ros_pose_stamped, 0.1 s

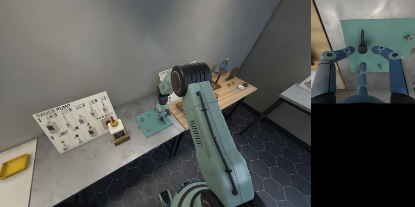R 541 -24 72, -1 0 -100, 33 94 0, 48, tips 0 -32 147, 28 16 147, -28 16 147. Base. Camera 48 185 795, 64 -21 -74, -31 -95 0
pose: {position: {x: 0.5406, y: -0.0244, z: 0.0722}, orientation: {x: -0.167, y: -0.986, z: 0.001, w: 0.005}}
gripper: {position: 0.0482}
thumb: {thumb_x: 0.0000, thumb_y: -0.0323, thumb_z: 0.1468}
index: {index_x: 0.0277, index_y: 0.0159, index_z: 0.1468}
middle: {middle_x: -0.0278, middle_y: 0.0161, middle_z: 0.1467}
base: {forward: 0.0000, left: 0.0000, turn_left: 0.000}

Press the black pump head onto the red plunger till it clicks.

pose: {position: {x: 0.5396, y: -0.0241, z: 0.0642}, orientation: {x: -0.158, y: -0.987, z: 0.001, w: 0.005}}
gripper: {position: 0.0484}
thumb: {thumb_x: 0.0000, thumb_y: -0.0325, thumb_z: 0.1468}
index: {index_x: 0.0279, index_y: 0.0160, index_z: 0.1469}
middle: {middle_x: -0.0280, middle_y: 0.0162, middle_z: 0.1468}
base: {forward: -0.0001, left: 0.0000, turn_left: 0.000}
